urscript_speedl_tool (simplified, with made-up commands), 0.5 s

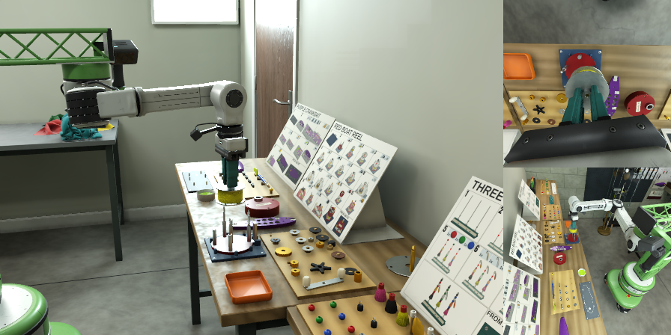R -59 379 1208, -1 100 1, -41 -1 91, 17. Base. Camera 564, 0 27 96, 100 1 0

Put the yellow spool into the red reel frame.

speedl(in_tool([0.010, -0.031, 0.069, 0.00, 0.00, 0.00]), a=5)
rq_move(254)
set_base([0.000, 0.000, 0.000])
